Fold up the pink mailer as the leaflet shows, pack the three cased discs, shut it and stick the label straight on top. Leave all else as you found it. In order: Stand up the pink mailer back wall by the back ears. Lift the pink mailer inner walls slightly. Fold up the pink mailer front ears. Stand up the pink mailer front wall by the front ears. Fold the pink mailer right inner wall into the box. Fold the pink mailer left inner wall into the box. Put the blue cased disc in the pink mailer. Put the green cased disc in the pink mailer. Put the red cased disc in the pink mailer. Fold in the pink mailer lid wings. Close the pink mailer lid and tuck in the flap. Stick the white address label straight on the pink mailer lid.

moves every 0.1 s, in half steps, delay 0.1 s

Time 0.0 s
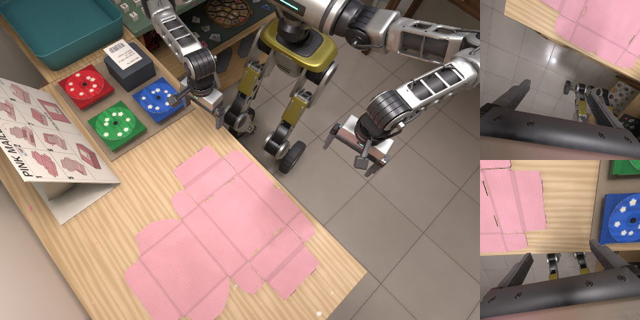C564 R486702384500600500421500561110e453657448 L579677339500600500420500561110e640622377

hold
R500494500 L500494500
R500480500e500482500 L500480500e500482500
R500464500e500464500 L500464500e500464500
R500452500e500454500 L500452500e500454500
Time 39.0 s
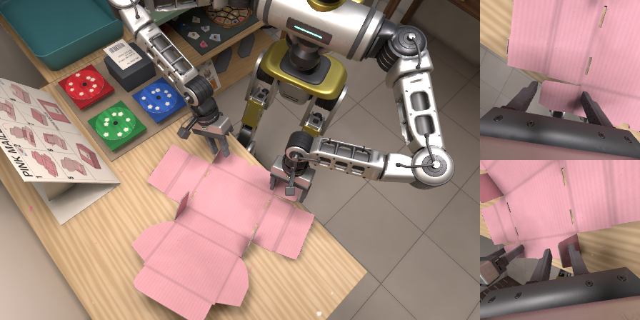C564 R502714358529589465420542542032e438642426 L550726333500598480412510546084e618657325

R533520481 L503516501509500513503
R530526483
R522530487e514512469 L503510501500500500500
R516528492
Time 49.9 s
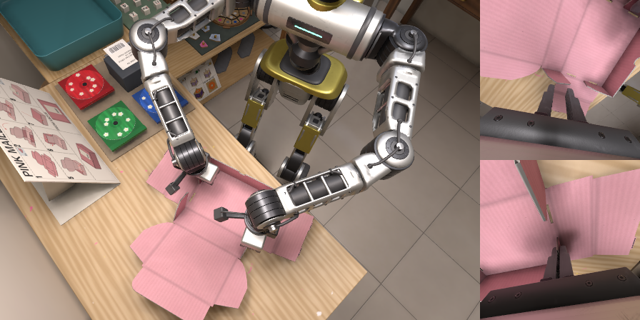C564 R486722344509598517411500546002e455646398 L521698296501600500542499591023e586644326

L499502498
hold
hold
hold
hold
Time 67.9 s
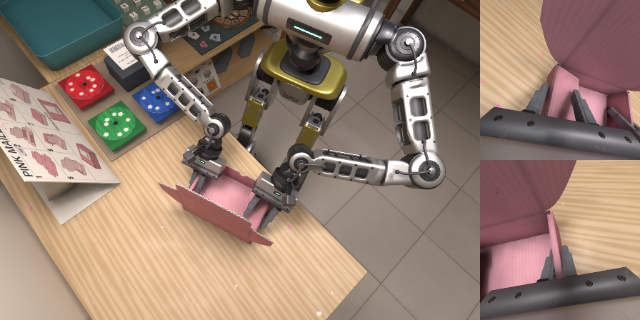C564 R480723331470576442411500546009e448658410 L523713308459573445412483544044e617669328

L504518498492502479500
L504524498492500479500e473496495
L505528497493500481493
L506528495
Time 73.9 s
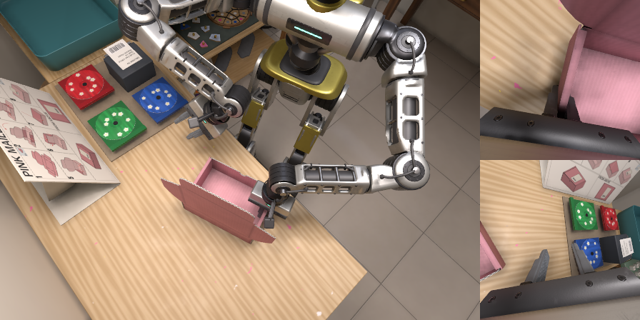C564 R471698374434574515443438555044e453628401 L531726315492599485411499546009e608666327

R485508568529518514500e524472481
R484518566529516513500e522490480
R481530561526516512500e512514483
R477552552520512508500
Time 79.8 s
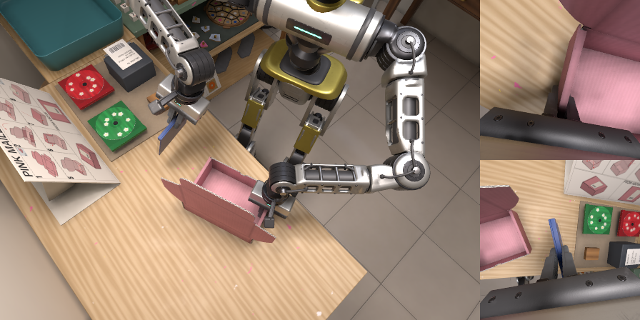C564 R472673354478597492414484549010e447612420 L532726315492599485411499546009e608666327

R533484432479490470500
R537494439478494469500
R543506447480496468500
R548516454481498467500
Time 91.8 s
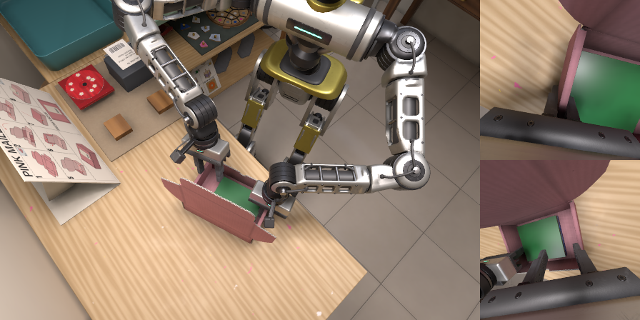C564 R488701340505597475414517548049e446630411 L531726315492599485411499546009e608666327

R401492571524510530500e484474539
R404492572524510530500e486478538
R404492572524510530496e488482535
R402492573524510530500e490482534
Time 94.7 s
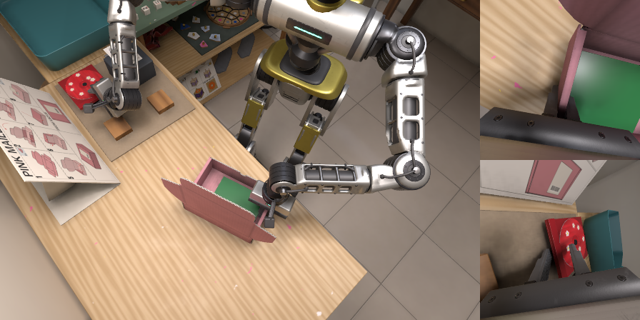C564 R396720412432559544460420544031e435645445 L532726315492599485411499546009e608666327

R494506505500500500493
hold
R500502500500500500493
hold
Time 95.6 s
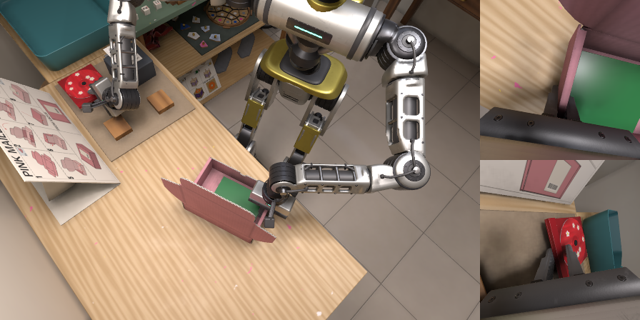C564 R395720412432557545460419543022e435645446 L532726315492599485411499546009e608666327

R499478503497500499504
R497476504499500498504
R496474504499500498504
R493472508499500498504
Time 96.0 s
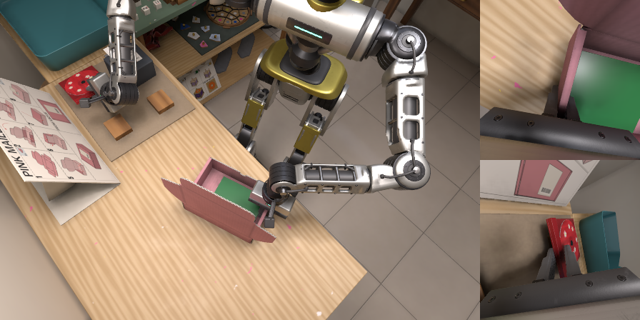C564 R395715413432558544460420544017e435643450 L532726315492599485411499546009e608666327

R491470509500500500504
R490468512498500501504
R491462509500500500504
R500442500500500500504
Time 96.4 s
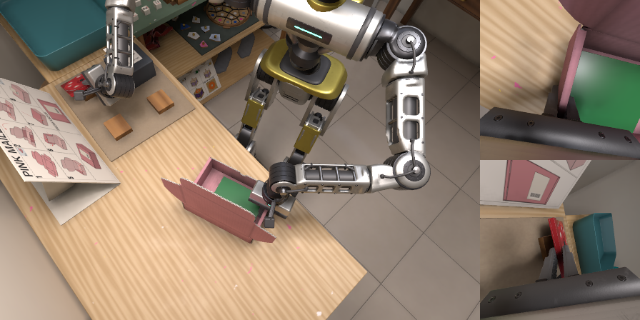C564 R393708415432558544460420544011e435641455 L532726315492599485411499546009e608666327

R508428489499500498504
R509448491
R503480496
hold
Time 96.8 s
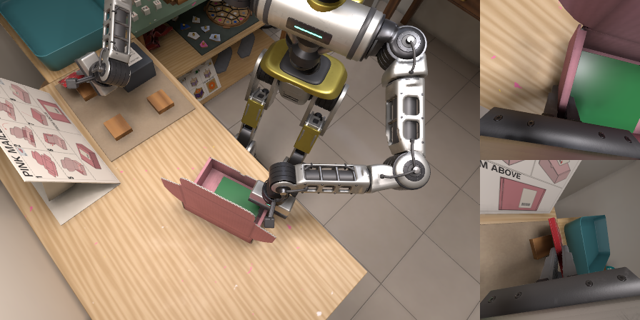C564 R394697414432559544459420544010e435639457 L531726315492599485411499546009e608666327

hold
R515486477491496491500
R529474454482490478500
R537466444480488472500
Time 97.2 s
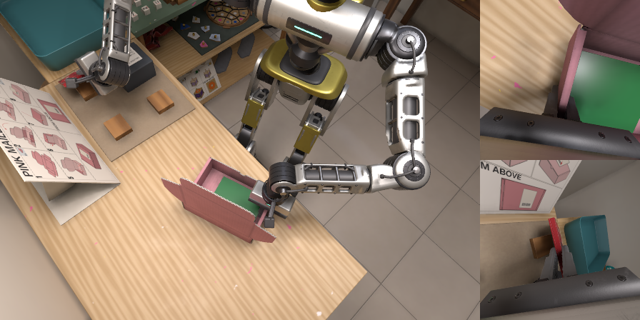C564 R396695410434564539454424547010e436638458 L531726315492599485411499546009e608666327

R537468444479486470500
R536466442477486471500
R535466445478488473500
R537466444478488473500
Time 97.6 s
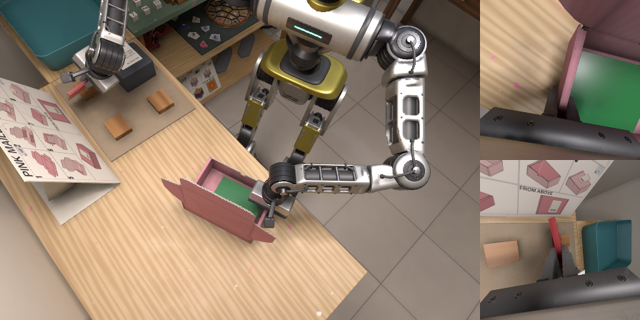C564 R404688399447582522435445552010e436636458 L531726315492599485411499546009e608666327

R537466444480486472500
R538464446480486472500e501482493
R538464446477488471500
R539464443477488471500
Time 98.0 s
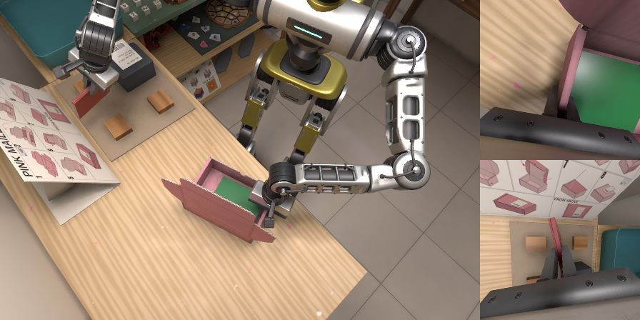C564 R412681387465593503421468552010e436633457 L531726315492599485411499546009e608666327

R543464443480488472500
R555470439480488472500
R570478434480490472500
R584490436482494473500
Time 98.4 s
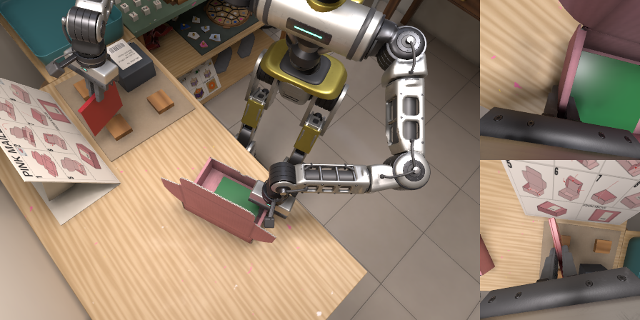C564 R425673372488598484412497547010e436631452 L531726315492599485411499546009e608666327

R594500438484496477500e501490470
R598508440488498479500
R599510442490500480500
R599514444491500482500
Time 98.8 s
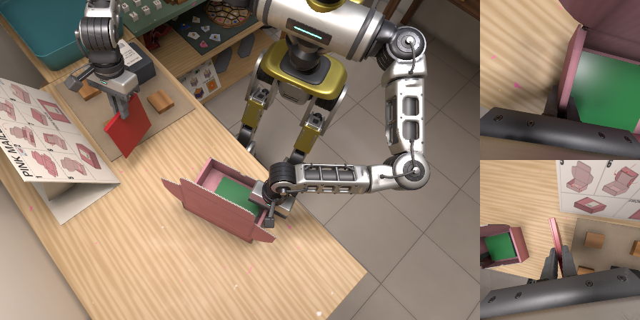C564 R443674361503597476412514545010e436630444 L531726315492599485411499546009e608666327

R599514444491500482500
R599514444489500483500e506500453
R599514444488500481500e507502452
R600514446490500480500e510504448
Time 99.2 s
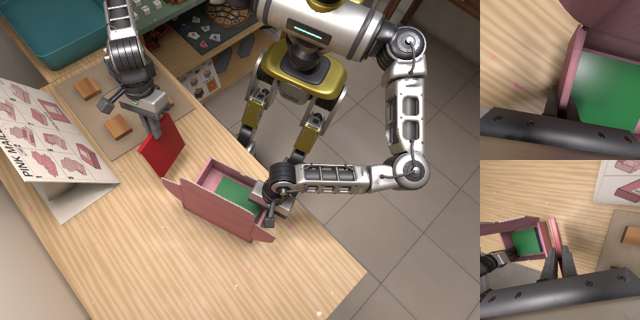C564 R464677349515594469415528544010e437631434 L531726315492599485411499546009e608666327

R599512444491500482500e514506442
R599512444491500482500e515510441
R598514445488500481500e518512442
R588528448487500478500e516522452
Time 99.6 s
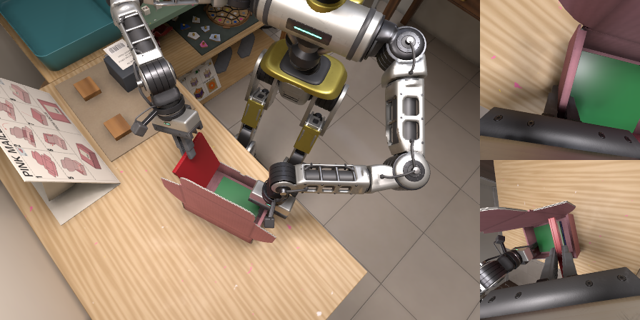C564 R485680337528589463420542542010e440632421 L531726315492599485411499546009e608666327

R577544453488500475500
R558564460486500471500
R544574467483500470500
R530566479487500478500
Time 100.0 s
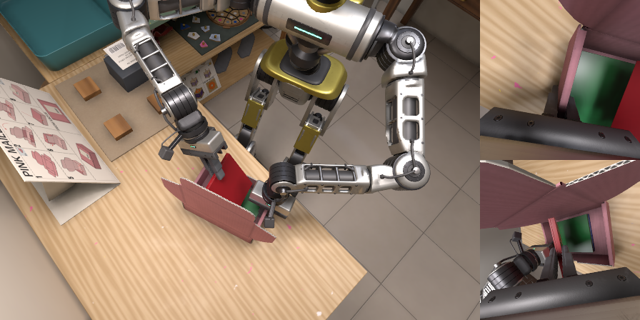C564 R501691327544578455430561537010e443644415 L532726315492599485411499546009e608666327

R519550488492500488510
R502540499501500506503
R484542508511500522500
R476544510514500529500
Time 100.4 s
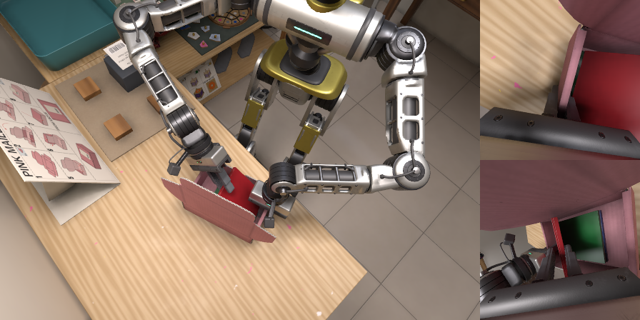C564 R504701326546575453432564535020e444648413 L531726315492599485411499546009e608666327

R478550509517500530514e514480473
R484556508517500530500e522486463
R489562505515500530520e526490458
R491554504515500530500e530494456
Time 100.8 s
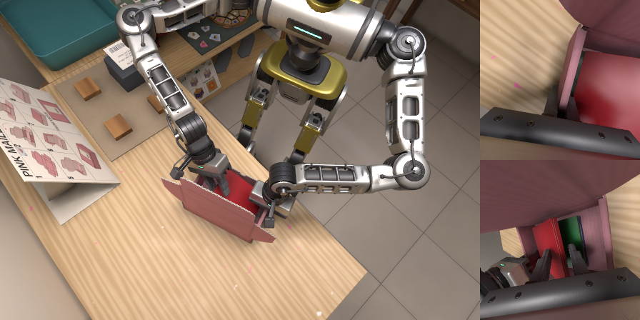C564 R500712327529588462420544541048e448645406 L531726315492599485411499546009e608666327

R492532506513500527500
R491480513509500518500
R488432521
R487406524 L502500504
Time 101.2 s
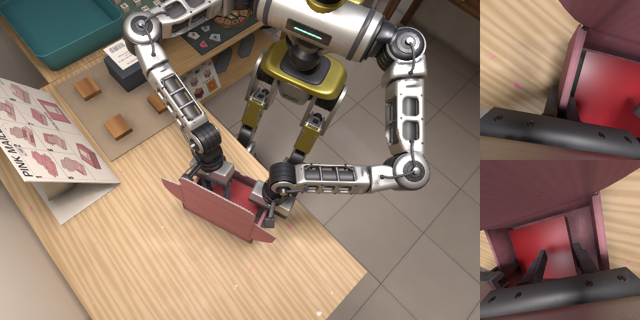C564 R498714329514594469414527544052e450640404 L531726315492599485411499546009e608666327

R487410524500498500497 L504500507
R484432517499484503500e487464524 L504500507
R479458508500470504496 L502500504500500500508
R477470503499464507500 L502500499
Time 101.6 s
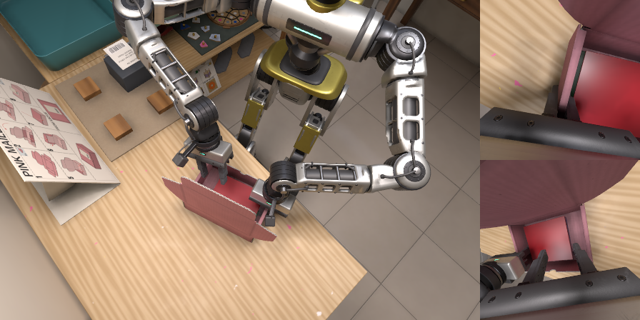C564 R494697334515594471409525534047e446633409 L532726316492599485411500545014e608666327

R476472501497462508497 L502492499500500500506
R474472502497462508500 L502454499
R475472503498462505497 L500416500500502500503
R475472503499462507500 L501402497500508500500
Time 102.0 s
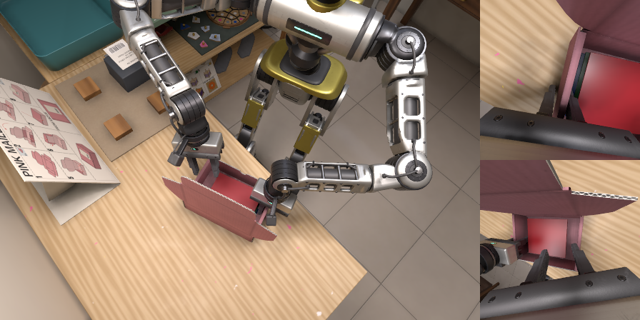C564 R489691334518595473403521510041e445632412 L532720316492599485411499545023e609663325

R475472503499460507497 L502408495500516500500
R476472501497460508500 L502430490500524500500
R476472501497462508500 L503454487500532500500
R475472503497462508500e500486504 L504464485500536500500
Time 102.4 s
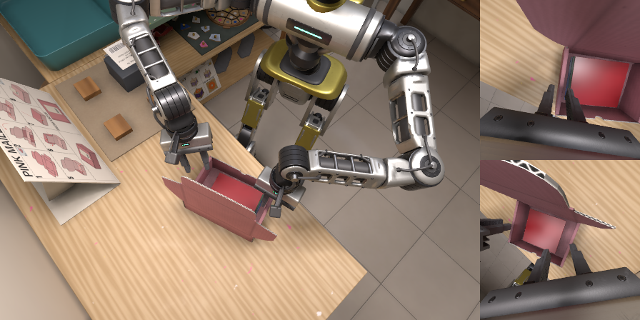C564 R484685335520595477403516482038e444631413 L533703315490598486418499557023e611656324

R475472503499462507495 L504466485500538500503
R475472503499462507500 L503464487501538502500
R474472502497462508497 L505466487501536502500e510478497
R474470502497462508500 L504466485498536501500e510476497
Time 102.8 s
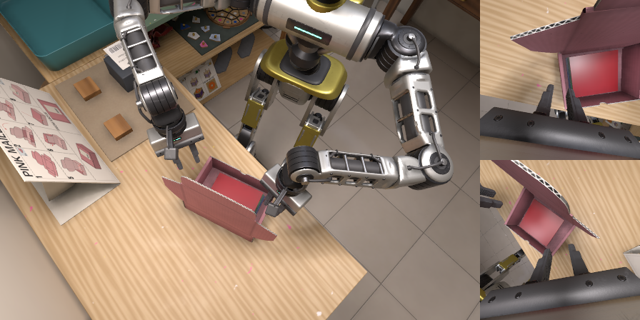C564 R479679335521596482411511455030e444629414 L534695312485598490437499578026e613652323

R474472502499462507500 L505464487498536501500
R476476496498462505500 L505464487500536500500
R475484490496462506500 L505464487500536500500
R476496478497462508500 L503464487501538502500
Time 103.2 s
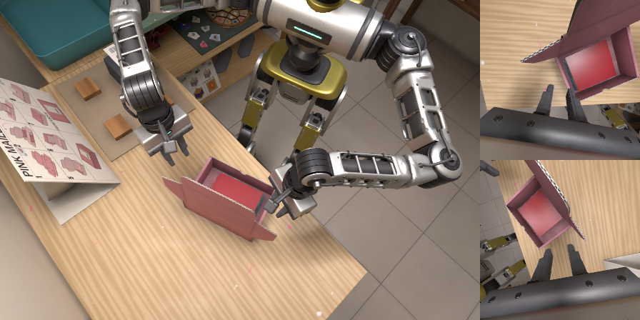C564 R473673335521597486427506432030e445628412 L535687309483598493460499592026e614648323

R477506467497462508497 L505466487501538502500
R477512458497462508497 L505466487498536501500
R477512458497464508500 L505464487498536501503
R485508474498478505500 L503464487500538500500
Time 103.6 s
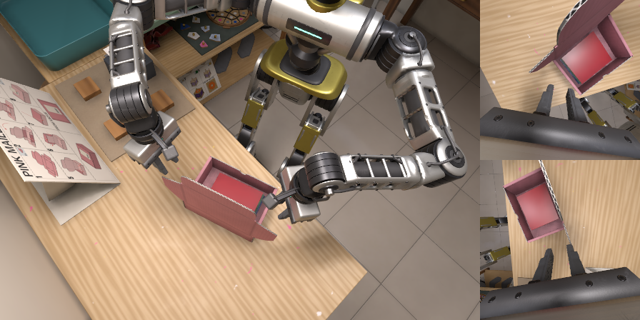C564 R468675328519598490448501414027e451630404 L535680306481598498486499599026e614645323

R496502491499492503500 L504466485500538500500
L501472484498536501500
R501500502500500500500 L496480479499536503500
R500500500 L489492470501536502500
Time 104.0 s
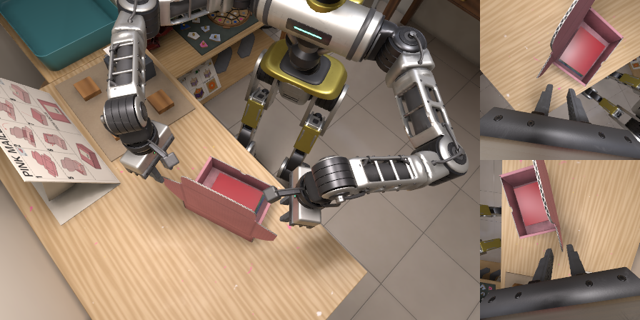C564 R467675326518598491454500411027e452630402 L536673303480598503514500599029e611642322

L481504462500536500500
L478512460498538501500
L479512461498536501500
R500500500 L488508475498522501500
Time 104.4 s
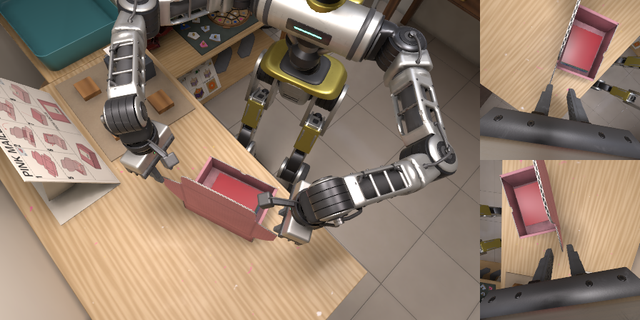C564 R467675326518598491454500411027e452630402 L532674295481598509540500592029e602641323

hold
hold
hold
R504524494502492499500e506506490 L496526500502504499500
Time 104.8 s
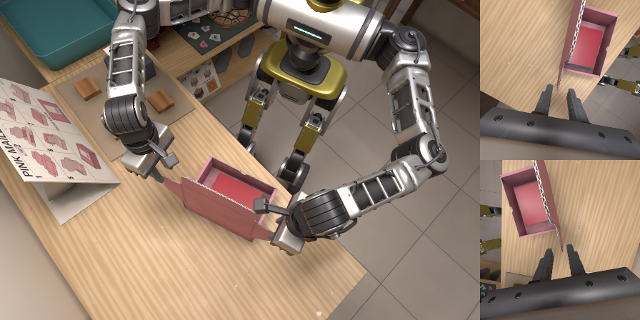C564 R467675326518598491454500411027e452630402 L531675293482598509546500589029e601641323

R507548488502486499493e511518481 L491552500504508500493
R512568488502488499500e509528482 L487572502503508501500
R512572492e504532489 L487572506500504500497
R510548497 L490546507
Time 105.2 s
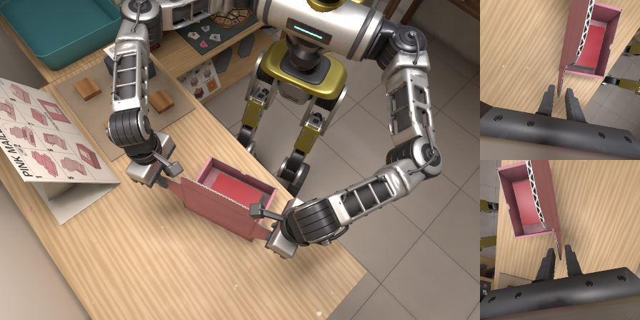C564 R469686324519598493461501408020e453635399 L529686293482598512550499587019e600647323

L496516504
hold
R500498500500500500493 L502500499500500500493
hold
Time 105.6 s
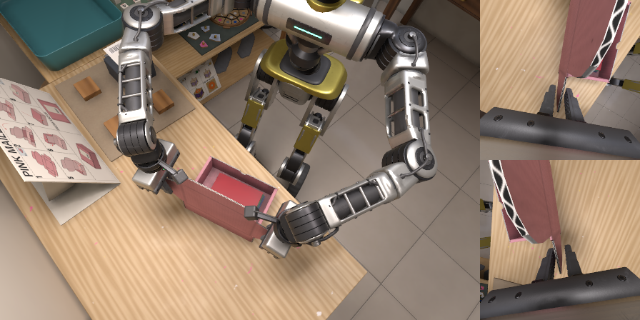C564 R470690324519598493461501408019e453636399 L528690294482598511550499587011e600648323

R500500500500500500495 L500500500500500500496
hold
R498500501500500500497 L500498500500500500497
hold
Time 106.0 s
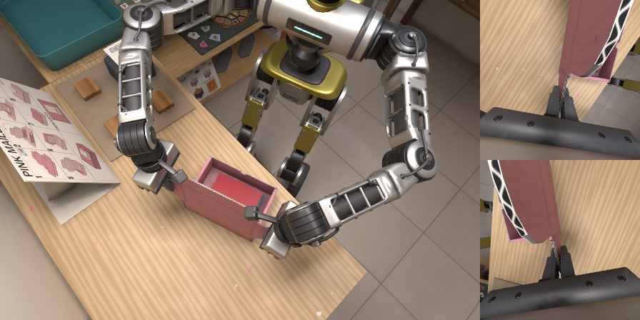C564 R470690323519598493461501408002e453636399 L528690294482598511550499587003e600648323

hold
R500500500
R501500502498502501500 L503500501500496500500
R504500509495514503504 L506500508495484503504
